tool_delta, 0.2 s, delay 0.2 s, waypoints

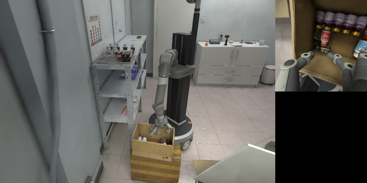R 215 1035 1190, 21 98 -1, -97 21 11, 41, tips 0 -33 176, 30 122 159, 0 31 179, -30 124 157. Base. Camera 1577, -1 46 89, 100 3 0

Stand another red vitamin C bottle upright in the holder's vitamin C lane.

R502507569500501500499t500500500i500503497m500500500r500500500 B500500500
